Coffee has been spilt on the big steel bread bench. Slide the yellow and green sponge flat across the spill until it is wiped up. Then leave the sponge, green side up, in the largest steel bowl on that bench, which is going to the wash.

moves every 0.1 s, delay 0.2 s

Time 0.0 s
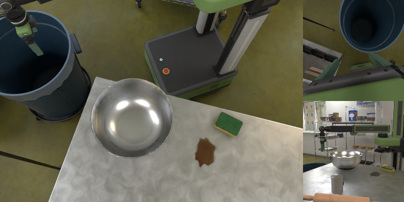C570 R376747401500600500466500594110e399680411

hold
R500497500
R500490500e500490500
R500481500e500482500
R500473500e500475500
R500470500e500472500
R500472500e500472500
R500479500e500479500
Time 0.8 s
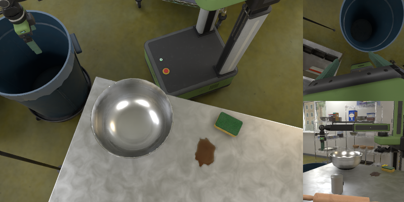C570 R376741401500600500466500594110e399673411

hold
hold
hold
hold
R504500494499498503500
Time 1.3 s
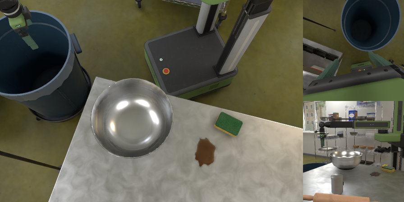C570 R376734401500600500466500594110e399667411

R510500487498495506500
R519499476496491510500
R526497468494488513500
R532494462492486516500
R535492459491485516500
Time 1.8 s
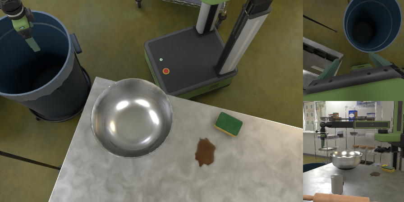C570 R380734396493600497460500592110e410667408

R538489457490484516500
R540488456489483515500
R544486456489483514500
R546485456489482513500
R549484455489481511500
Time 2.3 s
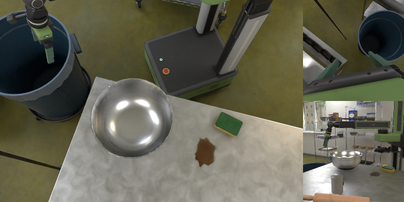C570 R395731379473594480440500580110e437667405

R551483454488480510500
R555483455488480509500
R557483456489480508500
R560484457490479506500
R561486457491478505500
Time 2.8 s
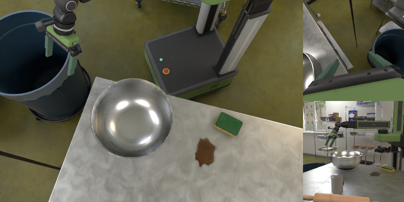C570 R416724360467584457421500561110e460667403

R563488459492478503500
R564490461494478502500
R566493463495478501500
R568495465497478500500
R569498468498478499500
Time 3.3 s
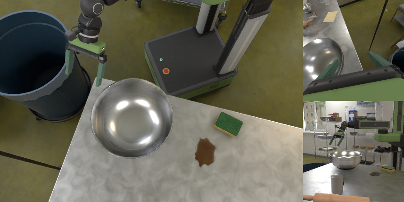C570 R442719342478577440406499534110e476667399

R570499470499477499500
R571500472500477499500
R572500473500477499500
R572500475500477499500
R573500477500478499500
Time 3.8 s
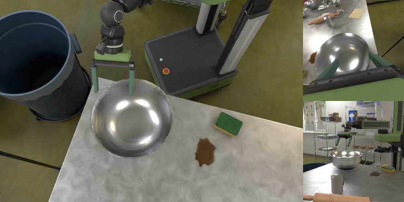C570 R471718329498575434400499503110e489667392

R573500480500478499500
R574500482500478499500
R574500484500477499500
R574500485500477499500
R575500487501478499500
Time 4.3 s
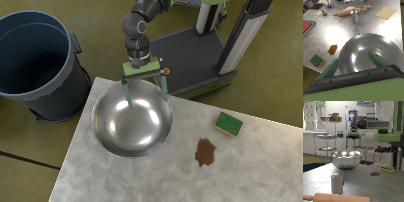C570 R502718319518575437404499472110e503667383

R575501489501478500500
R575503492502478500500
R574505494503478501500
R574506496504479502500
R574507497504479503500
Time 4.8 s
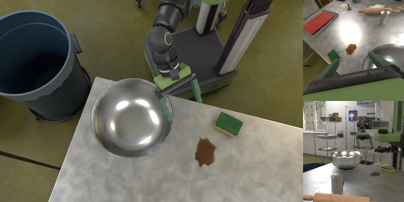C570 R533719314536576447418499443110e519667373

R574507499504479503500
R572507500504479503500
R567506502503481503500
R559504502502483502500
R545502503501487501500
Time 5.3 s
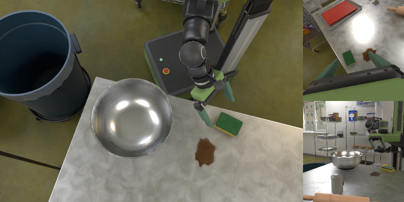C570 R563722313546581463438499421110e538667362

R530500502501491500500
R516500501
hold
hold
hold
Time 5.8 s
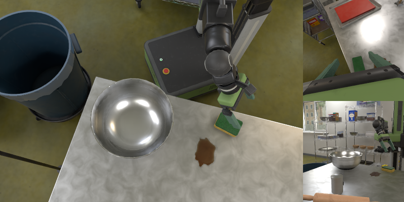C570 R579723314549582472451500413110e547667358

hold
R500501500
R500506500e500507500
R500514500e500515500
R500524500e501522499
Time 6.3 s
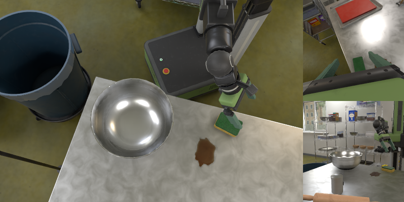C570 R579723314550582472451500413110e547668358

R500531500e502527498
R500534500e503529498
R499534500e502529498
R499533500e501529498
R500534500e501529498
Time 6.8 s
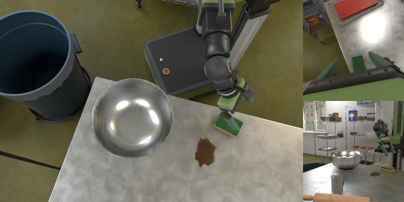C570 R579733314549583473451500413110e548679357

R500532500e501529499
R500532500e501529499
R500531500e500529500
R500528500e498529501
R500521500e497523501
